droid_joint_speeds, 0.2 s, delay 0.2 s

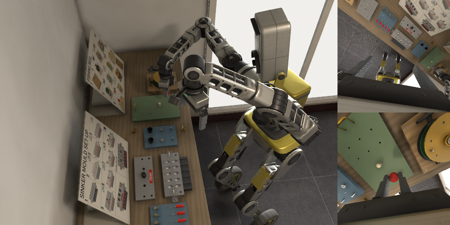R joints 70 102 -80 121 -92 79 -117, 286 -443 898, 1 0 -100, -69 -72 0, 25. L joints 143 -5 -125 34 -30 116 -144, 446 41 1303, 0 0 -100, 0 -100 0, 110. Torso joints 388. Base. Camera 861 650 2166, -31 -58 -76, -86 50 -3

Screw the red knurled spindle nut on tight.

[0.10, 0.32, -0.03, -0.45, 0.15, 0.08, -0.51, 1.00, 0.00, 0.00, 0.00, 0.00, 0.00, 0.00, 0.00, 0.00, 0.001, 0.000, 0.000, 0.00]
